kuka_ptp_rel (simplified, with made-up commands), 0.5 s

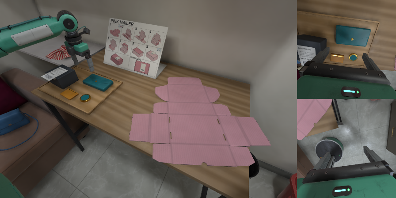R joints 157 86 -132 125 -72 108 -139, 381 -434 242, 0 0 -100, 0 -100 0, 110. L joints 88 65 -79 93 90 -99 28, 590 453 143, 0 0 -100, 0 -100 0, 110. Torso joints 516. Base. Camera 228 -169 523, 61 38 -70, 53 -85 0

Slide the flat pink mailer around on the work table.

R: PTP_REL {A1 -22.22, A2 -13.63, A3 7.48, A4 -9.12, A5 -5.11, A6 -17.76, A7 0.31}
R: GRIP(72.7)
L: PTP_REL {A1 -2.15, A2 -4.91, A3 -0.72, A4 14.09, A5 0.17, A6 2.25, A7 18.89}
L: GRIP(73.7)
